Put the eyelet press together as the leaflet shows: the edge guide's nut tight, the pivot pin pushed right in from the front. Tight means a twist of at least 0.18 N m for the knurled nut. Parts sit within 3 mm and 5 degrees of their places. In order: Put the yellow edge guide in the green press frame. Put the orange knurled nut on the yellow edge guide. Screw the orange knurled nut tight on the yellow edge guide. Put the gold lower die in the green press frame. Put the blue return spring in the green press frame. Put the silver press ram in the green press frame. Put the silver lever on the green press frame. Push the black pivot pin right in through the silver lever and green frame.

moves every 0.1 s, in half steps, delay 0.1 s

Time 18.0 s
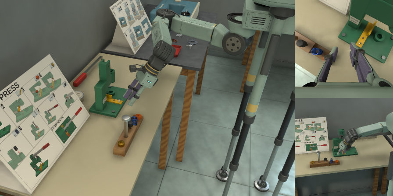C534 R492678509449585486472499596036e527627608

R519508469500466494500
R521508469502464496500
R521508471502464496500
R521508471502466496500
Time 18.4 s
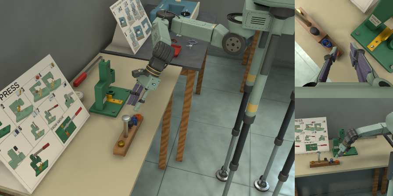C534 R496680502458587474448500585036e527629608

R519508471502468496500
R511506482500480498500
hold
R500498500500500500500
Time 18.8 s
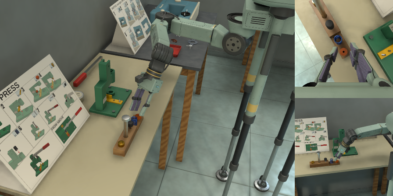C534 R500682497466588467431500572036e527630607

hold
R500500500
hold
hold
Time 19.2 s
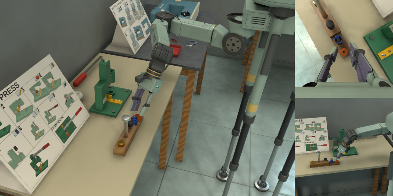C534 R500682497466588467431500572036e527630607

R500502500
R500508500
R500512500
R500512500
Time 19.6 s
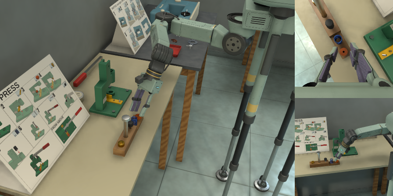C534 R500683497466588467431500572036e527631607

R502510500
R502510500
R500512500
R500512500
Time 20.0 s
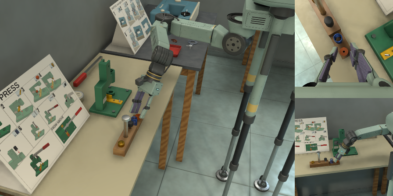C534 R501685497466588467431500572036e527632607

R500512500
R500508500
hold
hold
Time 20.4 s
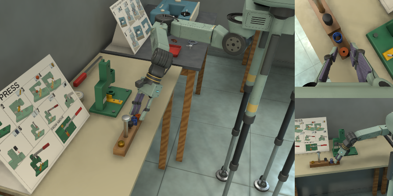C534 R500687497466588467431500572036e527633607

R500500500500500500464
hold
hold
hold
hold
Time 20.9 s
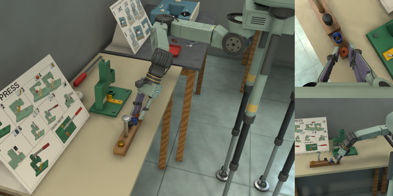C534 R500687497466588467431500572025e527633607

hold
hold
hold
R500486500
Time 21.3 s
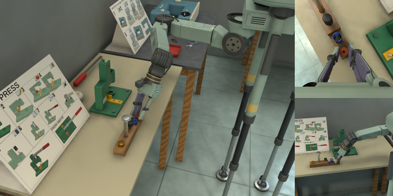C534 R500687497466588467431500572024e527633607

R500470500
R500464500
R500466500
R500480500
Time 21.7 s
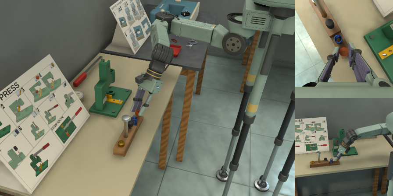C534 R500682497466588467431500572024e527631607

R500492500
hold
hold
R472496533500496500500
R443490566500494500500
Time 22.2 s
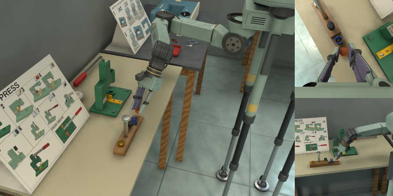C534 R500680497466588467431500572024e527629607

R432486581498492500500
R432486579500492500500
R432486579500492500500
R437490575502494500500
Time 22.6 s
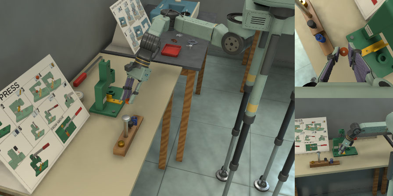C534 R487677512468588465427500568024e534630620

R462512546
R487534513
R500528498500500502500
hold
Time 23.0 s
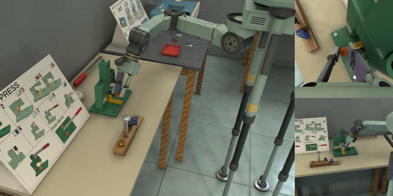C534 R479679523469588465425500566024e538633625

hold
R500500500
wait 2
R502500500
R502506500
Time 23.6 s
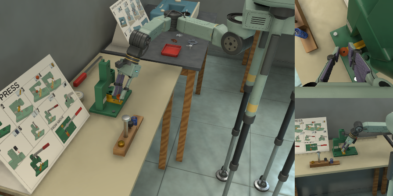C534 R479681523469588465425500566024e538634625

R500510502
R500510500
R500510500
R500512500
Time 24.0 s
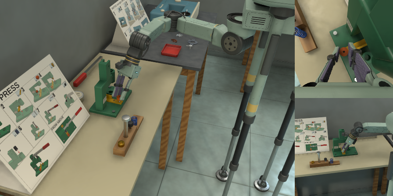C534 R479682523469588465425500566024e538634625

R500512500
R500508500
hold
hold
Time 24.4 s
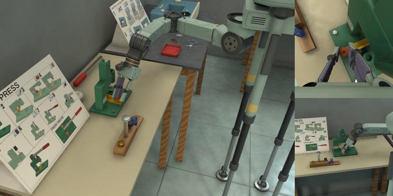C534 R479684523468588464425499566024e538635625

R500500500
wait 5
R500500500500512498500
R500500500500524498500
R500500500500528500500
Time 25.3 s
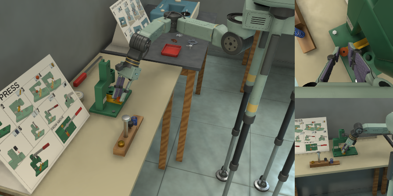C534 R479684523468588466427500568023e538635625

R500500500498528500500
R500500500498530498500
R500500500500530498500
R502500500500528500500
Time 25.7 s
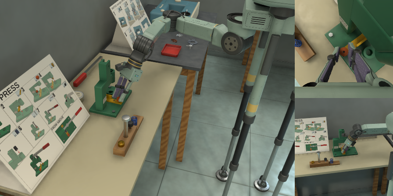C534 R479684523461588473443500582023e536633623

R502500500500526500514
R500500500500516500507
hold
hold
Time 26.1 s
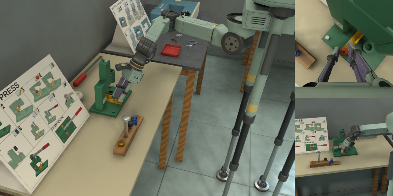C534 R479684523457588481459500591028e534632620

hold
hold
R500500498
R493504488498488502500
R489506481498478504500
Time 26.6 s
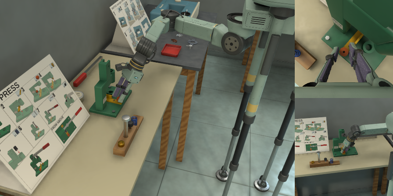C534 R479684522457588480458500591031e534632620

R516504503498474502500
R543502526498472500500
R533502533498470500500
R501500526500472500500
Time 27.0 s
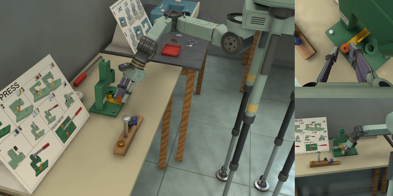C534 R483685525460587471441500581031e538634625

R472500497500476498500
R459500470500480498500
R474500463
R499500474
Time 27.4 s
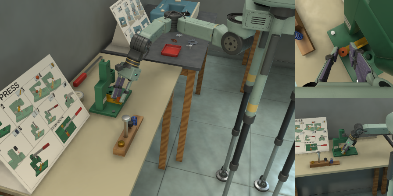C534 R477685522467587465428501569031e539635626

R528500507500500502500
R541502534
R528502537
R501500522
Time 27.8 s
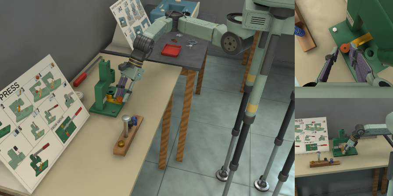C534 R482685525466587465428500569031e540635628

R474500495
R463500468
R476500463
R499500474
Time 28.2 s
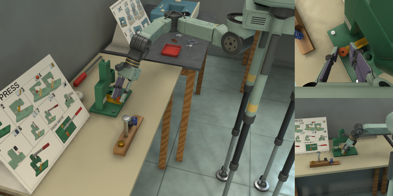C534 R477685522467587465428500569031e539635626

R528500505
R541502534
R528500537
R501500524
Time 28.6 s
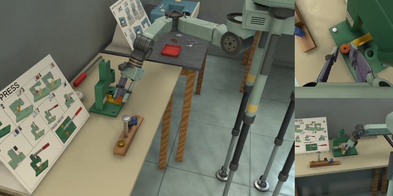C534 R482685525466587465428500569031e540635628

R474500495
R463502468
R474500461
R499500472
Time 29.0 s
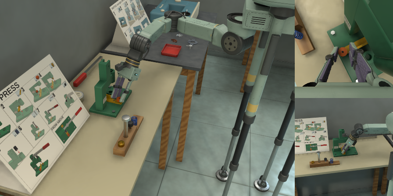C534 R477685522467587464428501569031e539635626

R528500505
R540502536
R528502537
R503500524
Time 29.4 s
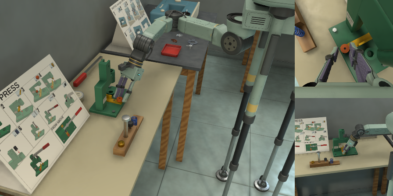C534 R482685525466587465428500569031e540634628

R474500495
R463500468
R474500461
R497500474
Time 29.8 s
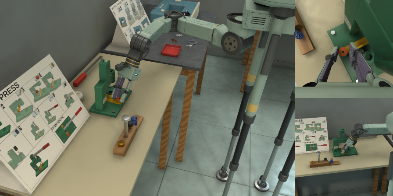C534 R478685522467587464428501569031e539635626

R528500505
R541502534
R528502537
R501500524
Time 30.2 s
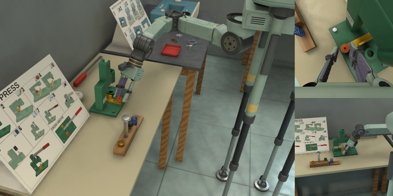C534 R482685525466587465428500569031e540634628

R474500495
R463500468
R476500461
R497500472
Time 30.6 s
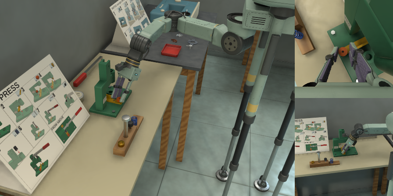C534 R478685522467587464428501569031e539635626

R526500505
R541502534
R528500537
R501500524
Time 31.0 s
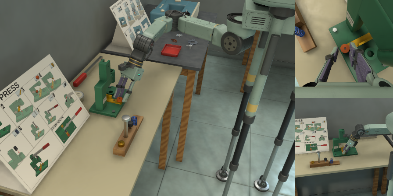C534 R482685525466587465428500569031e540634628

R472502495
R463502470
R471500473
R484500491
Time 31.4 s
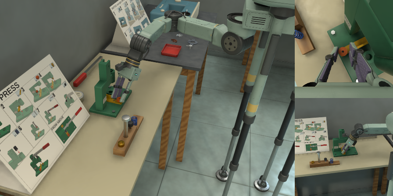C534 R478685523467587464428501569031e539635626

hold
R498500502
R500500500
R502500490
R509500482
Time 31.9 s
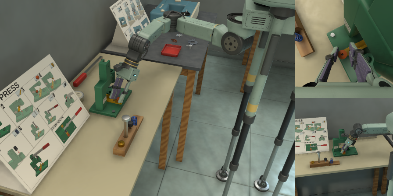C534 R477685522467587465428501569031e538634625

R528500505
R541500534
R530500539
R501500524
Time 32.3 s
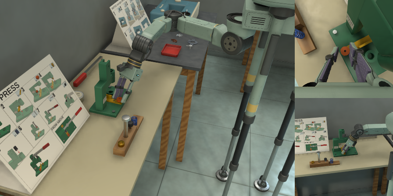C534 R481685524466587465428500570032e540634628

R472502495
R463502468
R476502463
R497500474
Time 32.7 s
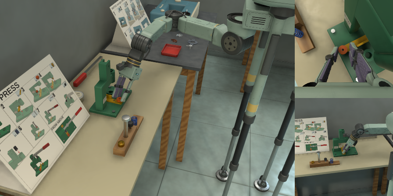C534 R478685523467587464428501569031e539634626

R528500505
R541502534
R528500537
R501500524
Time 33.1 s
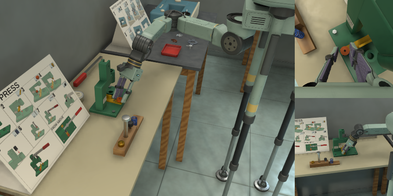C534 R481685524466587465428499570032e540634628

R472500495
R463502468
R476500461
R497500474
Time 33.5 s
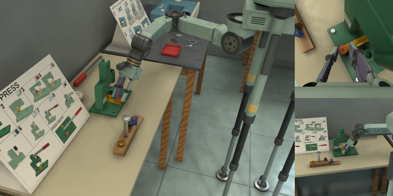C534 R478685523467587464428501569031e539634626

R526500505
R541502534
R528500537
R501500524
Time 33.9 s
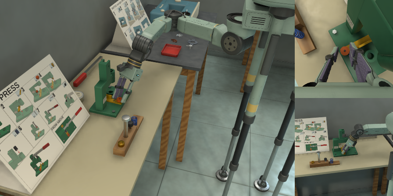C534 R481685524466587465428500569031e540634628

R474500495
R463502468
R474500461
R497500474
